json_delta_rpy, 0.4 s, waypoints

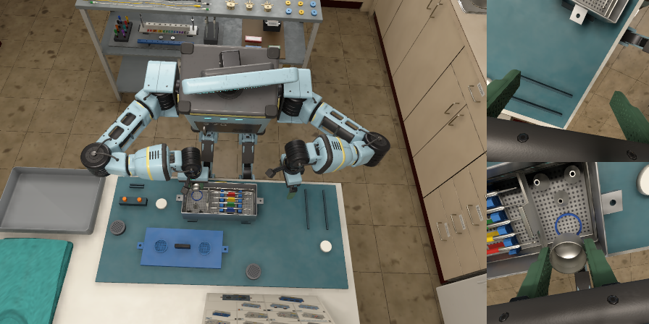R 327 -120 119, 1 1 -100, 0 -100 -1, 39. L 347 226 228, 0 0 -100, -98 -19 0, 110. Base. Camera 892 14 1358, -48 4 -88, -2 100 5

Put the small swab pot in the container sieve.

{"right": {"position": {"x": 0.6, "y": -0.6, "z": -26.0}, "rotation": {"roll": 0.0, "pitch": -3.4, "yaw": 0.0}, "grip": 0.31}, "left": {"position": {"x": 0.0, "y": 0.3, "z": -0.1}}}
